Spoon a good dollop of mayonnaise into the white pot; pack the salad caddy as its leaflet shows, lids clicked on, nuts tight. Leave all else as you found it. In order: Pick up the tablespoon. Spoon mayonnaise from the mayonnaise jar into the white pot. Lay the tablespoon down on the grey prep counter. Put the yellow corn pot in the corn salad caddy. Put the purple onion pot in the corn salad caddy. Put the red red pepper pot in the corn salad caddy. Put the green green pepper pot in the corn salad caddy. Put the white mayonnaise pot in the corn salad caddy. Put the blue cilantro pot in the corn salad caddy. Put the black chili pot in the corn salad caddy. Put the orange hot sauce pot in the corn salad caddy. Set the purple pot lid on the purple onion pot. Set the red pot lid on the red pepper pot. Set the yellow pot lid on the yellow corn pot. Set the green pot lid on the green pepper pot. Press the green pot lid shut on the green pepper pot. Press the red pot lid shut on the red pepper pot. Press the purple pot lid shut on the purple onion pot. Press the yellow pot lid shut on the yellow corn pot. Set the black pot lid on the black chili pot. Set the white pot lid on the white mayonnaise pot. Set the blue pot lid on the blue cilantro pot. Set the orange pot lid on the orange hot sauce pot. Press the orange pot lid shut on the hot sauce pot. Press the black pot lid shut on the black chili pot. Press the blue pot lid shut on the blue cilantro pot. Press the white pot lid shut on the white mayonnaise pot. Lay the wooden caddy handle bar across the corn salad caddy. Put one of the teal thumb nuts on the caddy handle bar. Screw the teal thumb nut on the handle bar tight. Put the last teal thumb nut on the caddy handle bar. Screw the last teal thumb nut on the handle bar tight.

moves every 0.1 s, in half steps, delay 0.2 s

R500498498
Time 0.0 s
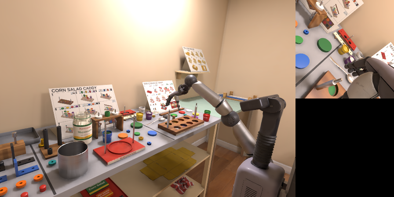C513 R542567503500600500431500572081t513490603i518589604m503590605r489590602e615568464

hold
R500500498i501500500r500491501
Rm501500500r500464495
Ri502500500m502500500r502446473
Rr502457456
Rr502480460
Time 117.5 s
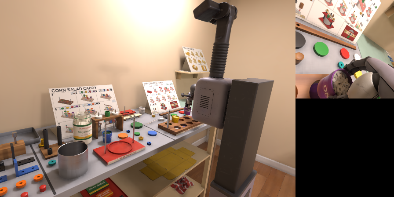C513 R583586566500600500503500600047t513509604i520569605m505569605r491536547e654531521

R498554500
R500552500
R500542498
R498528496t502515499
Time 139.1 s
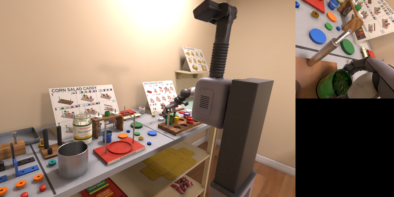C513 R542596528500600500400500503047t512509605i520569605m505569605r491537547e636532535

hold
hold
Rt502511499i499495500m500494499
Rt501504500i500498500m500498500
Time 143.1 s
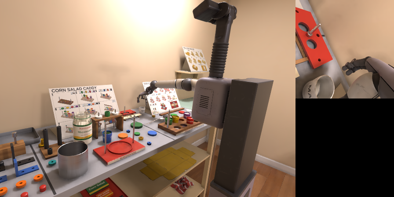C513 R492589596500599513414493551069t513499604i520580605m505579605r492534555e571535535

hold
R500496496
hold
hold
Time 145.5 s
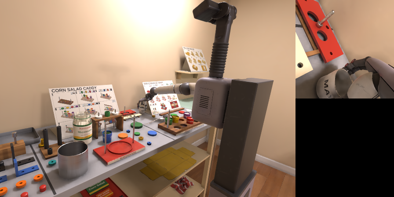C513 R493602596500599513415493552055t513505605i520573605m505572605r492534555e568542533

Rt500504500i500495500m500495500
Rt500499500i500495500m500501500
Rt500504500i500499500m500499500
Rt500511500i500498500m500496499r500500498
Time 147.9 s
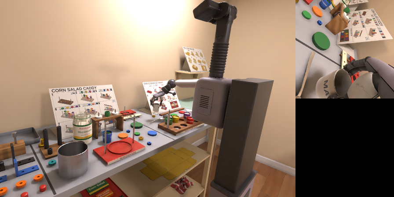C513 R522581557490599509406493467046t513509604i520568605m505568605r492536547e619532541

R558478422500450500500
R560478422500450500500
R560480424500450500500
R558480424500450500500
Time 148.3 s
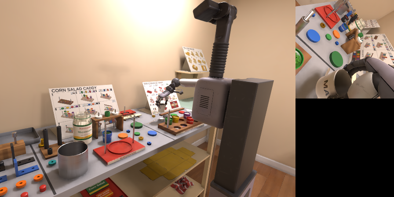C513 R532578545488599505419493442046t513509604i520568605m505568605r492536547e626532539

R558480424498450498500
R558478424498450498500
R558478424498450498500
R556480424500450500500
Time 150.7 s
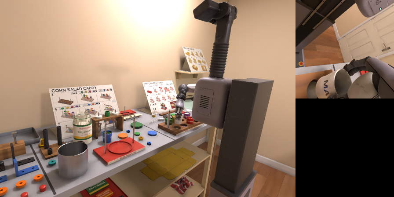C513 R556586514488599496476493403046t513509604i520568605m505568605r492536547e636534535

R498532496
R498550496
R498554496
R498552498
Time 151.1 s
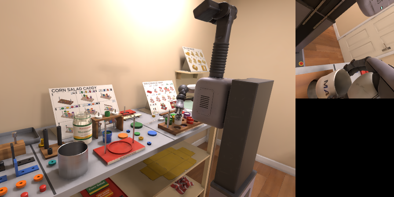C513 R556589514488599496476493403046t513509604i520568605m505568605r492536547e635535535

R498542498
R498528498
R500514498
hold
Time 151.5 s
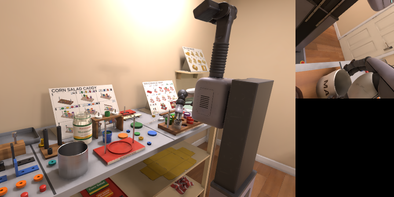C513 R555597513488599496476493403046t513509604i520568605m505568605r492536547e634537536

hold
hold
Rt500508500i499496500m500496500
Rt501500500i501500500m500499500
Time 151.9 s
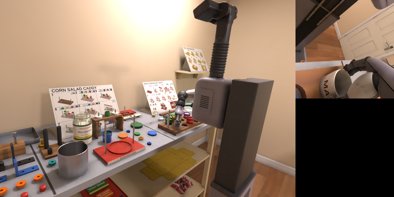C513 R556598513488599496476494403046t513509604i520568605m505568605r492536547e634537536

Rt500499500i500502500m500501500
Rt500498500i500503500m500503500
Rt500497500i500504500m500504500
Rt500492500i500507500m500508500r500499502
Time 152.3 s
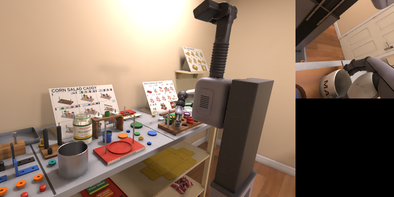C513 R556598513488599496476494403049t513508604i520570605m505569606r492536547e634537536

Rt500492500i500508500m500509500r500499504
R498498498r500498505
Rr500499505
Rr500500505
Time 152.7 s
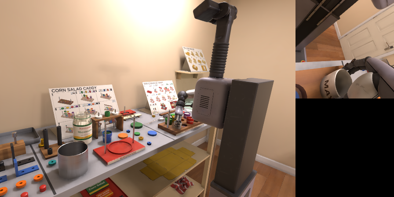C513 R556598513488599496476493403065t513500605i520578605m505578606r492535549e634537536

R498486498
R498464498r500500502
R498432498
R500402498
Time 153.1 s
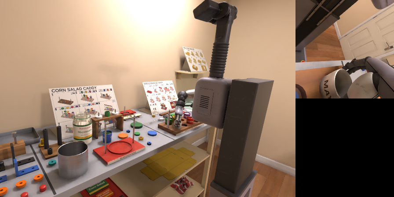C513 R555598513488599496476493403068t513499604i520579605m505580606r492534555e634537536

R498380498
R498368498
R484370500500502498500
R462382504500506496500e464478518
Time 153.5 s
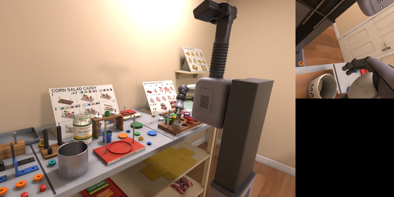C513 R555579513488599496476494403068t513499604i520579605m505580606r492534555e636532535

R434420508500512494500
R406474512500518492500
R390524516502522492500
R382556516502522492500
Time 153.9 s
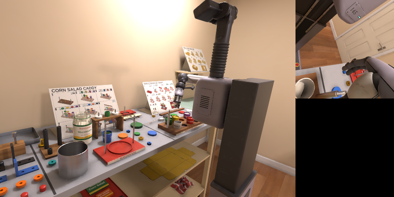C513 R549565514490599497472494404068t513499604i520579605m505580606r492534555e628529539

R384572516502522492500
R384578516502522492500
R386580516502522492500e394530506
R388578516502522492500
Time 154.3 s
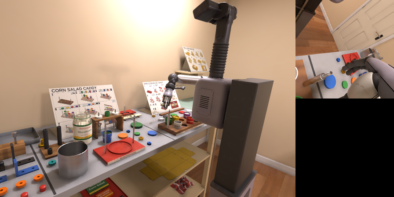C513 R531573518495600498461496408068t513499604i520579605m505580606r492534555e611531543

R400570512502520494500
R420558510504516496500
R444540506504512498500
hold
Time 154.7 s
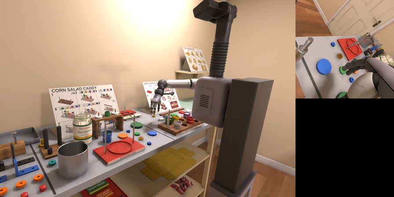C513 R514585520500600499450499413068t513499604i520579605m505580606r492534555e595535542

R488510500
hold
hold
hold
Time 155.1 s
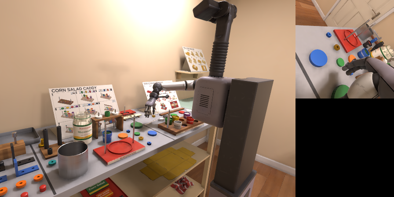C513 R509589521500600500447500415068t513499604i520579605m505580606r492534555e592536542

hold
B500506500
B500516500
B500528501
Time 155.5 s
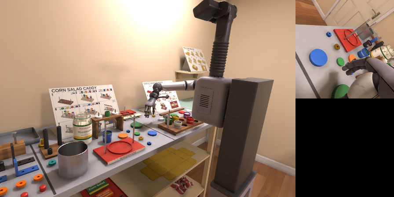C513 R509589521500600500447500415068t513499604i520579605m505580606r492534555e591536541

B500538501
B500548501
B500556502
B500562502
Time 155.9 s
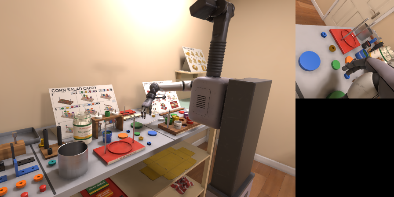C513 R499589512500600500447500415068t513499604i520579605m505580606r492534555e580536531

B500566502
B500568502
B499567502
B500565502
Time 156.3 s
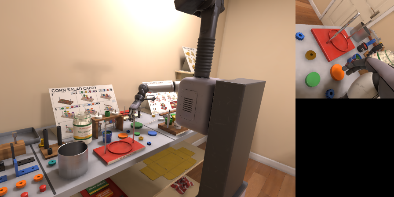C513 R479589494500600500448500415068t513499604i520579605m505580606r492534555e559536512

B500561501
B500555501
B500547501
B500538502
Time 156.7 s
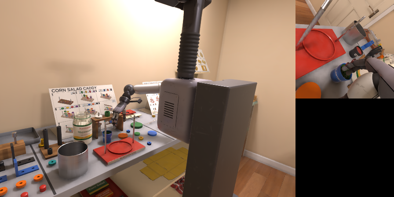C513 R457589473500600500448501415068t513499604i520579605m505580606r492534555e540536494

B500527501
B500515500
hold
hold
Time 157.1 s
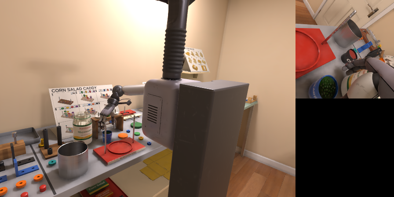C513 R448589464500600501448501414068t513499604i520579605m505580606r492534555e531536486

hold
hold
hold
hold
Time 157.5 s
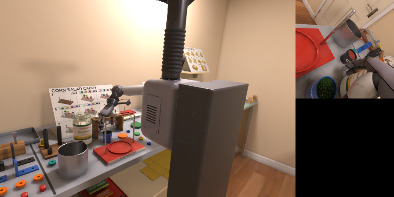C513 R448589465500600500448500415068t513499604i520579605m505580606r492534555e531536486

hold
hold
R502516500
R504532502
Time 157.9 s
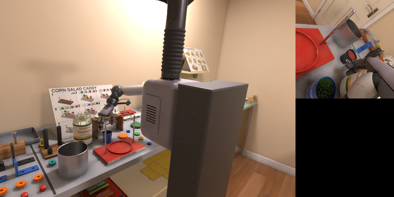C513 R448589464500600500448500415068t513499604i520579605m505580606r492534555e531536486

R504548502
R504552502
R502552500
R500546498
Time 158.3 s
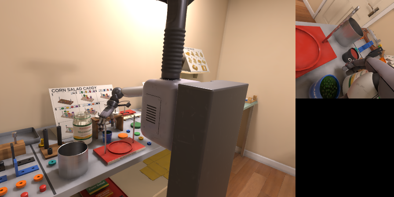C513 R449594465500600500448500414068t513499604i520579605m505580606r492534555e531538486

R500530498
R500516498
hold
hold
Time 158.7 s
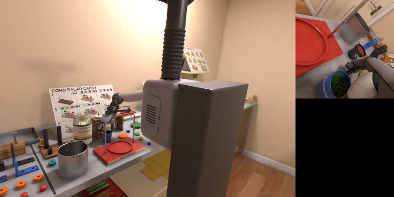C513 R449601465500600500448500415068t513499604i520579605m505580606r492534555e530541485

hold
Rt500504500i500495500m500496500
Rt500505500
Rt500505500i500495500m500496500
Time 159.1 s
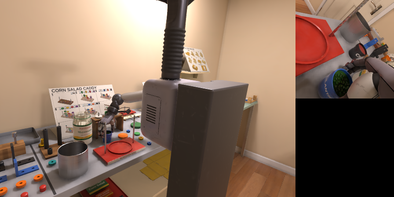C513 R449602465500600500448500415068t513499604i520579605m505580606r492534555e530541485

Rt500505500i500495500m500495500
Rt500505500i500495500m500495500
Rt500505500i500495500m500495500
Rt500504500i500495500m500495500
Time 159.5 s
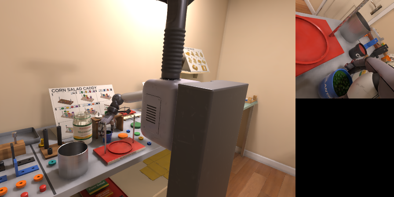C513 R449602465500600500448500415054t513506605i520571605m505573606r492534555e530541485

Rt500504500i500499500m500495500
Rt500499500m500498500
Rt500505500i500497500m500498499
Rt500512500i499494500m500496499r500500498
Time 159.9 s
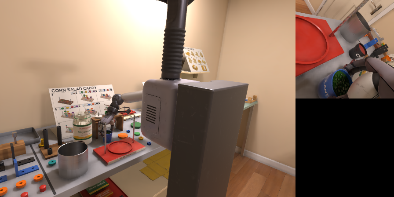C513 R449602465500600500448500415050t513507605i520569605m505569606r492534555e530541485

Rt500517498i499493499m500494498
R500494498r500500497
R502474498i499492499m500492498
R508448502500502500500m500492499r500500498e516482506
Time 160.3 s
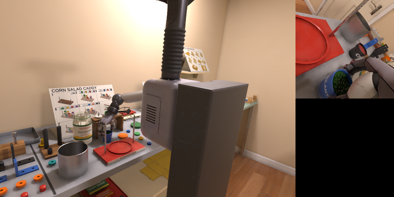C513 R449602465500600500448500415048t513509605i520569605m505569605r492534553e530541485

R532428514500508500500r500500498e546476510
R560420528498516500500e580470512
R590426544498524500500r500500498
R608436554500528500500
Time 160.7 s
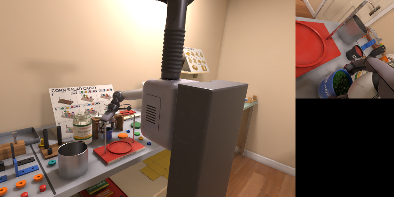C513 R453592467500600500445500416047t513509604i520569605m505569605r492534551e536537486

R618446558500530500500t501515499r500501498
R620450558500530500500
R620450558500530500500e632484470
R620452558500530500500r500501499
